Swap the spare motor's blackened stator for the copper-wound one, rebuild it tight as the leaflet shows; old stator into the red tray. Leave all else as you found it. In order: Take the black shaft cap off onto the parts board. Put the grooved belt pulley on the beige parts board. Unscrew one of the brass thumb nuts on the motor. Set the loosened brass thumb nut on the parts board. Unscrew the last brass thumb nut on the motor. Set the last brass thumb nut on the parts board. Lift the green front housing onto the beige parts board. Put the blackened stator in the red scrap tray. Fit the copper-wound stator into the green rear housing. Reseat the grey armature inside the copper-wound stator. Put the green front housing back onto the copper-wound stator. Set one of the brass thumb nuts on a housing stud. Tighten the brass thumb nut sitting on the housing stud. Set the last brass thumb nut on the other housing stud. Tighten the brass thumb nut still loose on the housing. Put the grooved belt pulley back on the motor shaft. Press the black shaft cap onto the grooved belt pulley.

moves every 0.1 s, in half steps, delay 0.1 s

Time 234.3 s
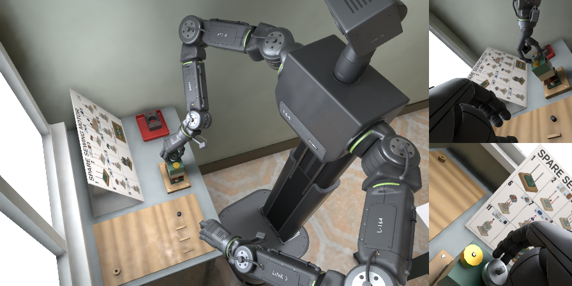C556 R483766407500600500406500465034t512516604i520563606m505562605r492534555l482533549e500678477 L516741328479596520569529434019t513477605i520445606m506445605r492466555l482467550e588658273

R501448493i500498500m500498500e497474509
R503442483t501508499i499496499m500496499r500500499l501500499e493476501
R504452462t500501500i500499500m500499500r500500501l501500500e484490482
R505470438t500504499i500497499m500497499r500500499e474510455
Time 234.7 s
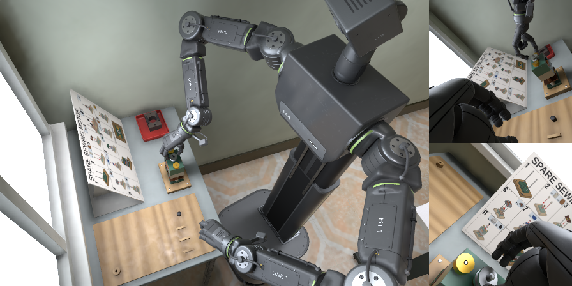C556 R483758406500600500406500465026t513521604i520560605m505559605r492534555l482533550e499675478 L516741328479596520569529434019t513477605i520445606m506445605r492466555l482467550e588658273

R509490408t500499500i500499500m500499500r500500501e463526424
R509506388t500503500
R514530380t500506499i500498500m500497499r500500499l500500499
R520554385t500498500i500500501m500501500r500501500l500499500
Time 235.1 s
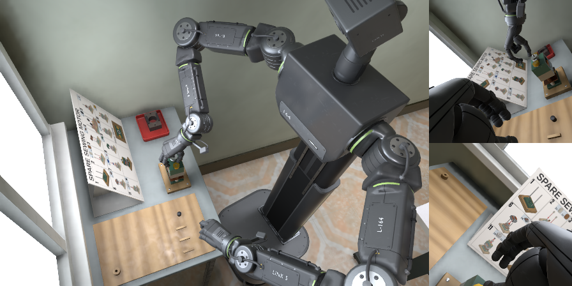C556 R483757391500600500406500465023t513522604i520558605m505558605r492534556l483533550e493680464 L516741328479596520569529434019t513477605i520445606m506445605r492466555l482467550e588658273

R526582402t500497501r499500500l500499500e495570385
R529600416i500501500m500502501r500500501l500500501e509574394
R529612428e520574402
R528614435e532574411
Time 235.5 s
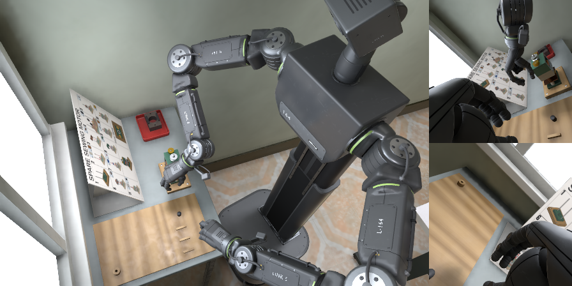C556 R486768376500600501406500465025t513521605i520558606m505559605r491534555l482532550e492689450 L516741327479596520569529434019t513477605i520445606m506445605r492466555l482467550e589658273

R522608449e536568423
R518598464e536558440
R513580482e531544457
R507560493
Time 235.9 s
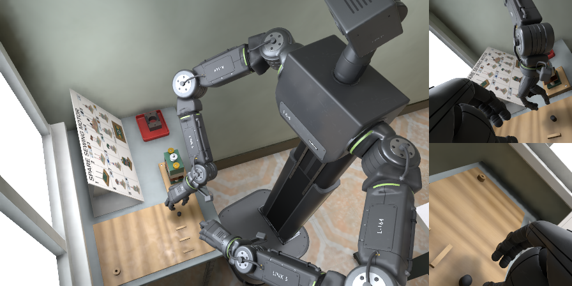C556 R490788366500600501406500465026t513520605i520558605m505559605r492534556l482533550e499702435 L516741327479596520569529434019t513477605i520445606m506445605r492466555l482467550e589658273

R503536500
R501516501
hold
hold
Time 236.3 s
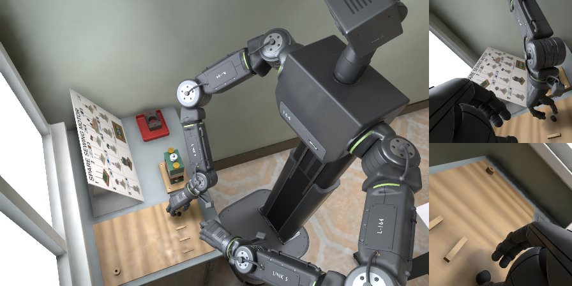C556 R490794365500600500406500465026t513520605i520558605m505559605r492534556l482533550e500704433 L516741327479596520569529434019t513477605i520445606m506445605r492466555l482467550e589658273

hold
hold
hold
R500498503
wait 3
R501512501
R503524503
R503530503
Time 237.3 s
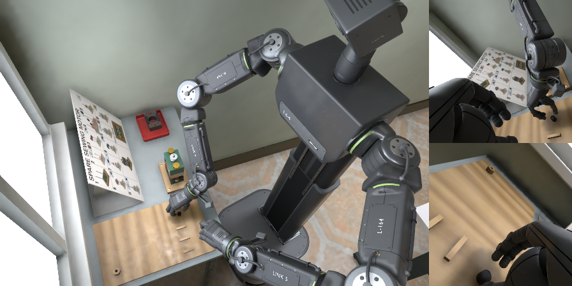C556 R490795365500600500407500465026t513520605i520558605m505559605r492534556l482533550e501705433 L516741327479596520569529434019t513477605i520445606m506445605r492466555l482467550e589658273

R503526503t500504500i500498500m500497500
R501520501t500507500i500492500m500492500
Ri500490500
Rt500506500i500495500
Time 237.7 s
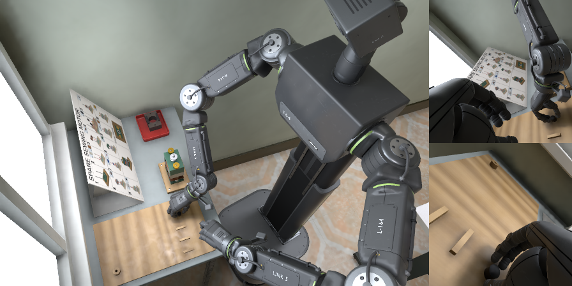C556 R490800365500600500406500465014t513526605i520552605m505553605r492534556l482533550e503707431 L516741327479596520569529434019t513477605i520445606m506445605r492466555l482467550e589658273

Ri500497500
R501500501t500505498i500499499m500498499r500500499l500500499
Rt501509497i499496499m500497499r500500497l500500498
Rm500496498l501500498
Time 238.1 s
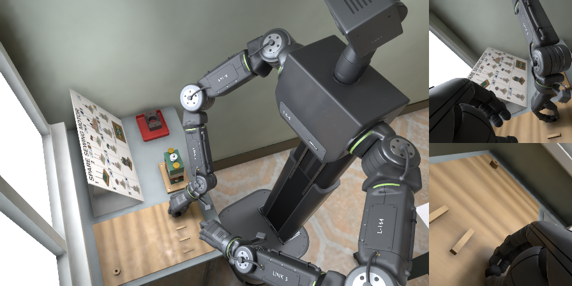C556 R490800365500600500406500465011t513528605i520551605m505551605r492534555l482533550e503707431 L516741327479596520569529434019t513477605i520445606m506445605r492466555l482467550e589658273

R501496501t501509497i499495498m500495498l501500498
R501482501i499494498r500500498l501500498
R501464504r500500498
R497438511r500500498l500500498e471466524
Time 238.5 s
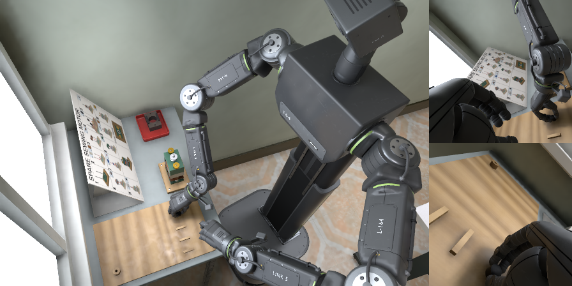C556 R490799365500600500406500465010t513528604i520551605m506550605r492534552l483533547e503707432 L516741327479596520569529434019t513477605i520445606m506445605r492466555l482467550e589658273

R493418521i499495499r500500498l500500498e462452539
R488398535t501510497r500500498e457440556
R483386548t501511497i499494498m499495498r500500498l500500498e458432571
R478376557t501512497r500501498e461424582
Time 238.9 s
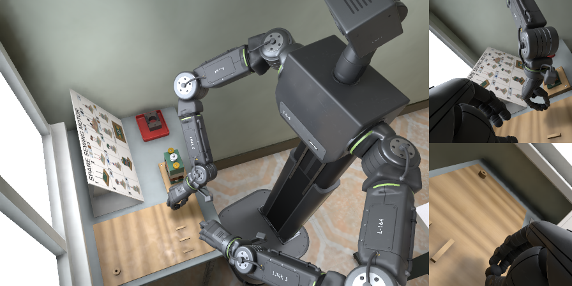C556 R488783370500600500406500465009t513528604i520551605m505550605r492533550l482533545e496698441 L516741327479596520569529434019t513477605i520445606m506445605r492466555l482467550e589658273

R478374562l500501499e468420587
R478382571l500501499e480422592
R480394584e492424599
R485422601t501511496r499501499l500501499e508432609
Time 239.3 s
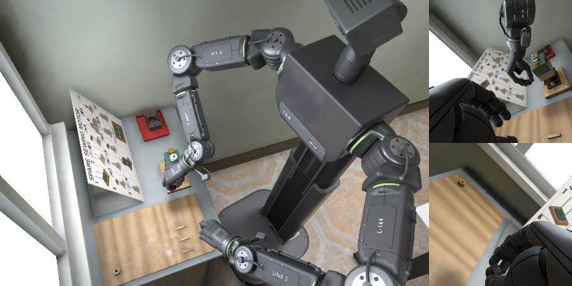C556 R485765379500600500406500465009t513529605i520550605m505550605r492534548l482534544e492688452 L516741328479596520569529434019t513477605i520445606m506445605r492466555l482467550e589658273

R488450615e524442613
R493478616e534452609
R495496608500500500500e538464590
R499504586e532472568
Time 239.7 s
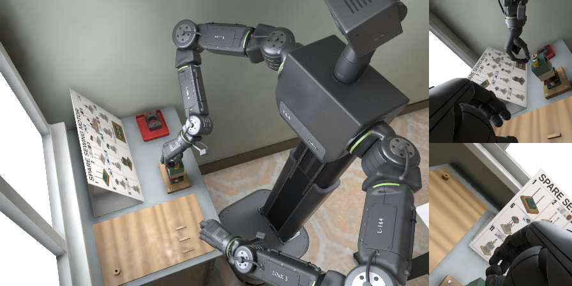C556 R483757399500600500407500465009t513529604i520551605m505550605r491535547l482535543e497677474 L516741328479596520569529434019t513477605i520445606m506445605r492466555l482467550e589658273

R499506564
R502504538
hold
hold
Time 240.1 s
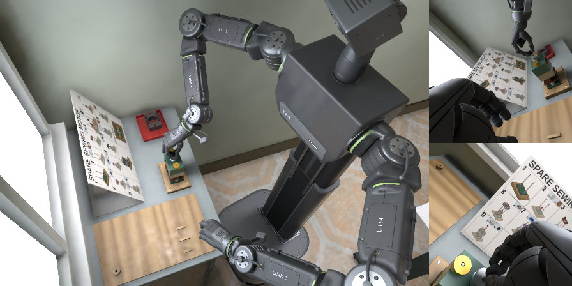C556 R483758407500600500407500464009t513529604i520551605m505550605r491535547l482535543e500674480 L516741328479596520569529434019t513477605i520445606m506445605r492466555l482467550e588658273

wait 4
R501498499
R503498497
hold
hold
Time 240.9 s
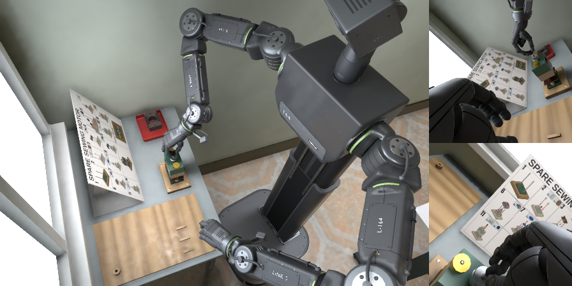C556 R483758407500600500407500464009t513529604i520551605m505550605r491535547l482535543e500674480 L516741328479596520569529434019t513477605i520445606m506445605r492466555l482467550e588658273

hold
hold
R503508503
R503518503
R503522503
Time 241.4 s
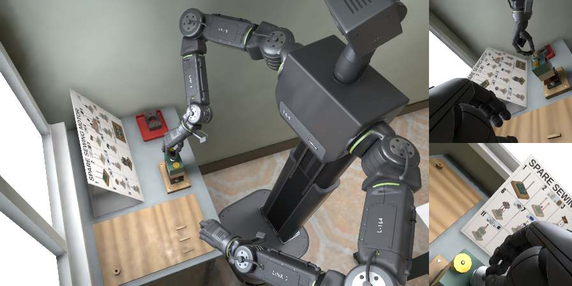C556 R483760407500600500407500464009t513529604i520551605m505550605r491535547l482535543e500674480 L516741328479596520569529434019t513477605i520445606m506445605r492466555l482467550e588658273

R501520501t500508498i499495498m500496499r500501499
R501512501t500503499i500498499m500499499r500501500
Rt500499500i500501500m500501500r500499500
Rt500499500i500502500r500499500
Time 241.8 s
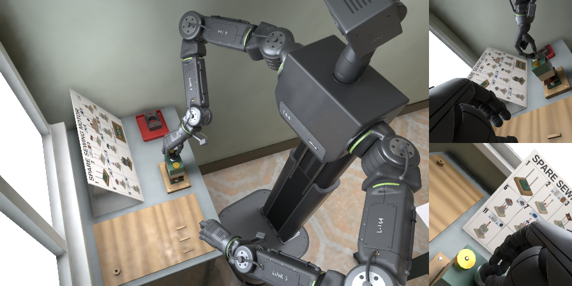C556 R483762408500600500407500465010t512528604i520551605m505550605r491536547l482535543e500676479 L516741328479596520569529434019t513477605i520445606m506445605r492466555l482467550e588658273

Rt500498500i500502500m500502500
Rt500498500i500503500m500503500
Rt500494500i500505500m500506500r500500501l500500501
Rt500494500i500505500m500506500r500499503l501498502
Ri500504500l500499504
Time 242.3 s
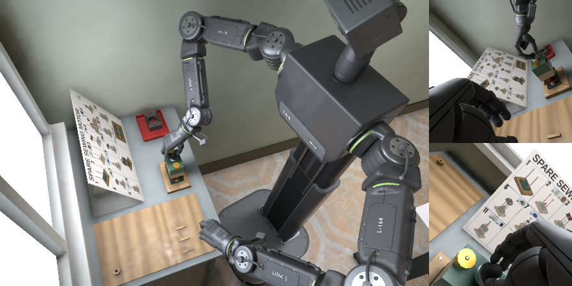C556 R483762408500600500407500465019t512523605i520556605m505555605r491535548l482535543e500676479 L516741328479596520569529434019t513477605i520445606m506445605r492466555l482467550e588658273

Rr500499505l500499503
Rr500500504
Rl500500501
Rr500500503l501500501
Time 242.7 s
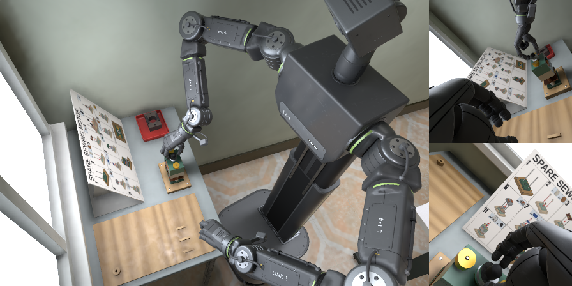C556 R483762408500600500407500464026t512520604i520558605m505558605r492534553l482533547e500676479 L516741328479596520569529434019t513477605i520445606m506445605r492466555l482467550e588658273

Rr500500502
Rl500500501
Rl500500501
Rl500500501
R503494500l500500501
R503486500l500500501
R501478499
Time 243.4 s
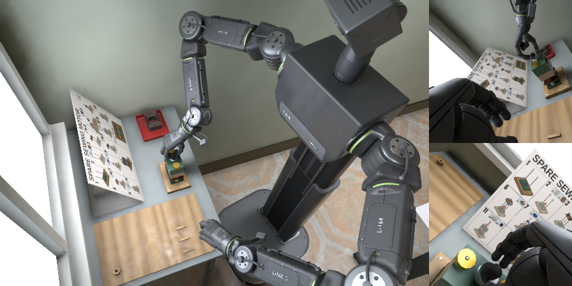C556 R483762408500600500407500464026t512520604i520558605m505558605r492534555l482533549e500675479 L516741328479596520569529434019t513477605i520445606m506445605r492466555l482467550e588658273

R500476500
R500478500l501500501
hold
hold
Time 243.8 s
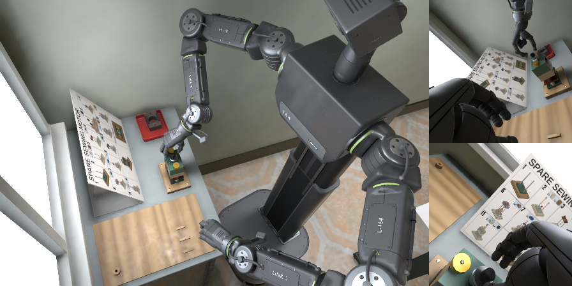C556 R483758408500600500406500465026t512520604i520558605m505558605r492534555l482533550e500674480 L516741328479596520569529434019t513477605i520445606m506445605r492466555l482467550e588658273

hold
Rt500505500i500496500m500496500
hold
Rt500505500i500496500
Rt500504500i500496500m500496500
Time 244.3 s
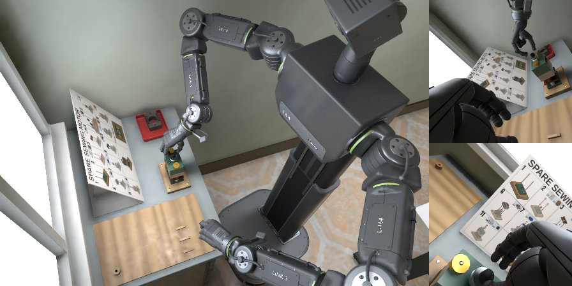C556 R483758407500600500407500464020t512523605i520556605m505556605r492534555l482533550e500674480 L516741328479596520569529434019t513477605i520445606m506445605r492466555l482467550e588658273

Rt500504500i500496500m500496500
Rt500504500i500496500m500496500
Rt500505500i500495500m500496500
Rt500502500i500497500m500498500
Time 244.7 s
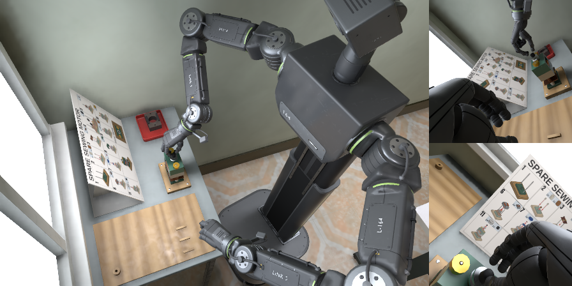C556 R483758407500600500407500465010t512529605i520551605m505551605r492534555l482533550e500674480 L516741328479596520569529434019t513477605i520445606m506445605r492466555l482467550e588658273

Rt501505498m500498499l500500499
Rt500501500i500498500m500499500l500499500
Rt500502499l500499500
Rt500505499i499497499m500498500r500500498l500500499
Rt500499501i499500500m501499501r500500501l500501500
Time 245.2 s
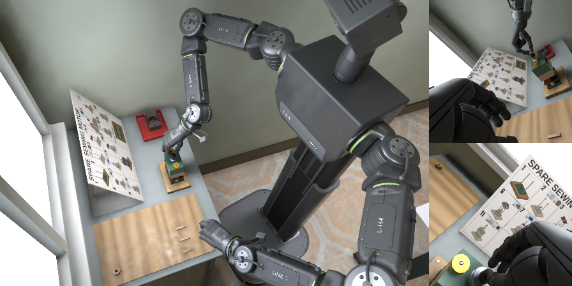C556 R483758407500600500407500464003t513532604i520547605m505548605r492534555l482532550e500674480 L516741328479596520569529434019t513477605i520445606m506445605r492466555l482467550e588658273

Rt500501500i500499500m501500500r500500501
Rt500497501i501501500m500500501r500500501l500500501
hold
R503500500i500501500
R503506500
R503512500
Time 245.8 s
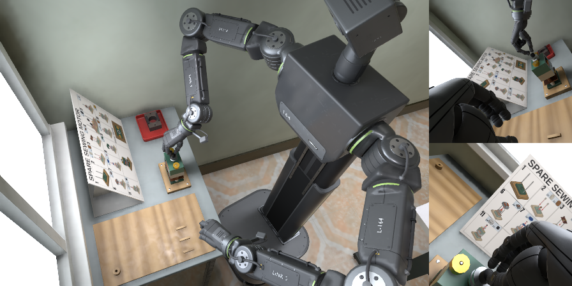C556 R483758407500600500407500465003t513532604i520547605m505547606r492534556l482533550e500674480 L516741328479596520569529434019t513477605i520445606m506445605r492466555l482467550e588658273

R503518500
R503520500
R503522500m500499499
R501526501
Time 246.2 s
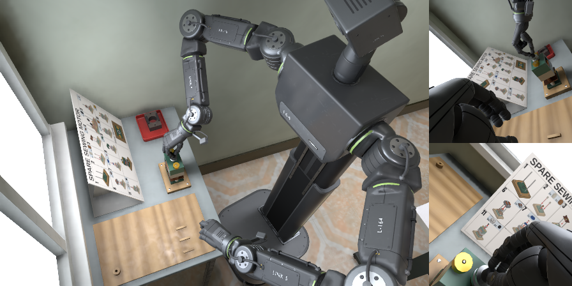C556 R483760407499600500407499464003t513532604i520547605m505548606r492534556l482533550e500675479 L516741328479596520569529434019t513477605i520445606m506445605r492466555l482467550e588658273

R500526503
hold
Rt501502500i500499500
Rt501506498i499497499m500496498r500500498l500500498
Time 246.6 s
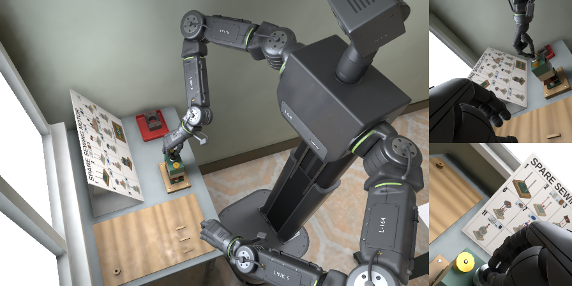C556 R483761407499600500407499464004t512532604i520548605m505549605r492534556l482533550e500676479 L517741327478596520569530434019t513477605i520445606m506445605r492466555l482467550e588658273

R501522504l501500498
Rr500500497
R501514504l501500498
R501498504
R501482504r500500498l500500498
R501470504
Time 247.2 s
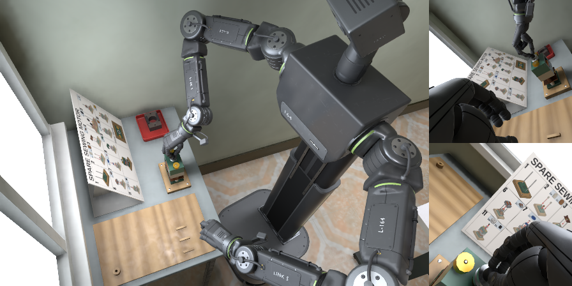C556 R483760407499600500407499464003t512533603i520547605m505549605r492534552l483533547e500675479 L516741327479596520569529434019t513477605i520445606m506445605r492466555l482467550e588658273

R503466503r500500498l500500498
R506472500r500500498l500501498
Rm500499500r500501498
R503494500
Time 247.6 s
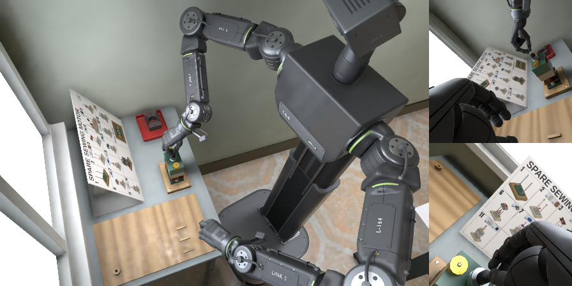C556 R483756407500600500407500464000t513536602i519545604m505545604r492533550l482533545e501673481 L516741328479596520569529434019t513477605i520445606m506445605r492466555l482467550e588658273

Rl500501499
Rr500501499
hold
hold
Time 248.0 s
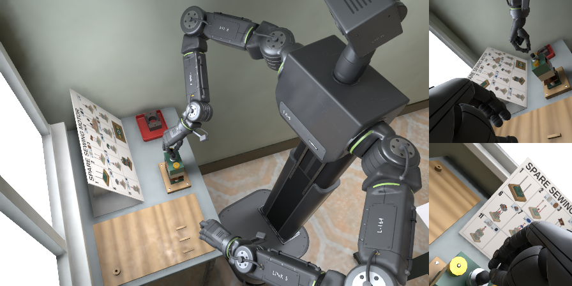C556 R483756407500600500407500464000t513536602i519545604m505545604r492534549l482535544e501673481 L516741328479596520569529434019t513477605i520445606m506445605r492466555l482467550e588658273

R500494514t500498501i500502501m500502501l500500501
R496490533t500486503i501513502m501514502r500500503l501499503
R489482557t500472503i501525502m500526502r500499503l500499502
R484478577t500470501i501527500m500527500r500499506l500499505
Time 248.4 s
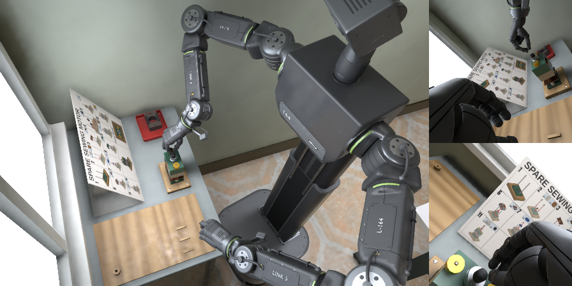C556 R482755410500600500407500464010t513530604i520552606m505552606r492535550l482534545e503671485 L516741328479596520569529434019t513477605i520445606m506445605r492466555l482467550e588658273

R480472598
R477468609r500500504l500499503
R478466608l500500501
R481470596t500498500m500501500
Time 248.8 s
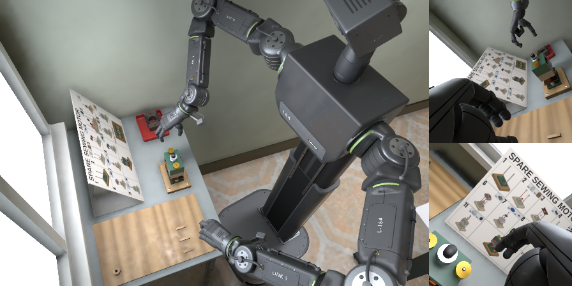C556 R478750426500600500407500464058t513504605i520575605m505575605r492534555l482533550e514662497 L516741328479596520569529434019t513477605i520445606m506445605r492466555l482467550e588658273

R485476575
R489482557
R495488534
hold
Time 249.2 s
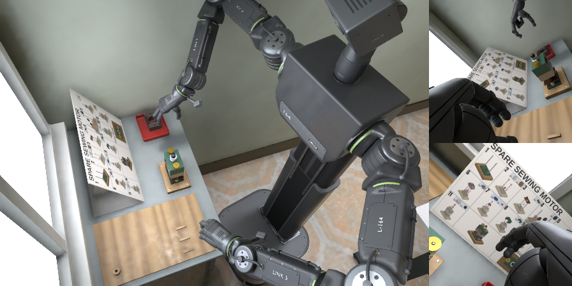C556 R476747437500600500407500464060t513503605i520576605m505575605r492534556l482533550e521657501 L516741328479596520569529434019t513477605i520445606m506445605r492466555l482467550e588658273

hold
hold
hold
hold
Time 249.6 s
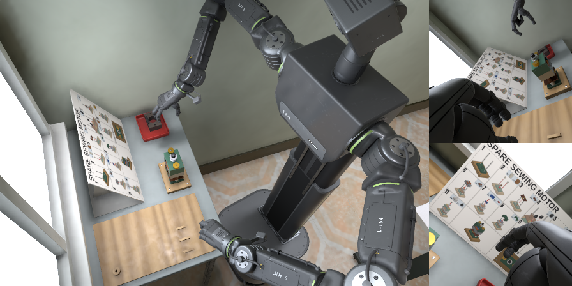C556 R476746440500600500407500464060t513503605i520576605m505575605r492534556l482533550e523656502 L516741328479596520569529434019t513477605i520445606m506445605r492466555l482467550e588658273

hold
hold
hold
hold
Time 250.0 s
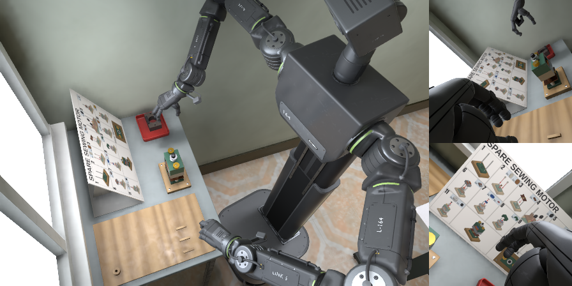C556 R476746440500600500407500465060t513503605i520576605m505575605r492534556l482533550e523656502 L516741328479596520569529434019t513477605i520445606m506445605r492466555l482467550e588658273

hold
hold
hold
hold
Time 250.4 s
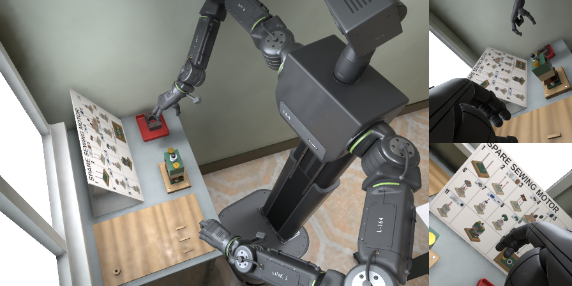C556 R476746440500600500407500465060t513503605i520576605m505575605r492534556l482533550e522656502 L516741328479596520569529434019t513477605i520445606m506445605r492466555l482467550e588658273

done
